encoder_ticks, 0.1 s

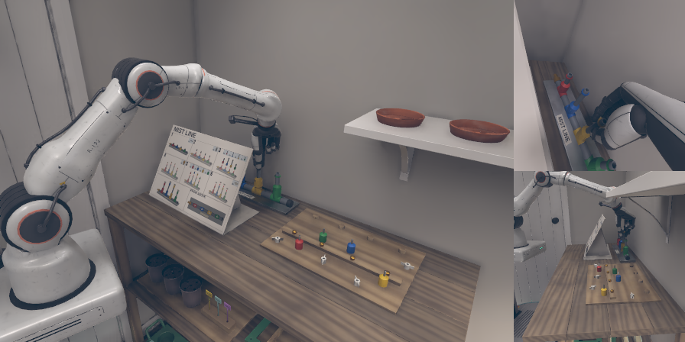R joints -7 41 70 21 56 -80, 776 205 150, -1 1 -100, 60 80 0, 10, tips 22 50 177, 33 83 178, 9 81 178, -14 57 94, -30 55 85. Torso joints 488. Base. Camera 110 -726 639, 52 74 -41, 82 -57 2
1966,2512,2842,2289,2689,1132,10,22,50,177,33,83,178,9,81,178,-14,57,94,-30,55,85,488,0,0,2048

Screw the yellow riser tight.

1965,2508,2848,2289,2679,1147,6,22,49,177,33,79,178,9,76,178,-14,57,93,-30,55,85,488,0,0,2048
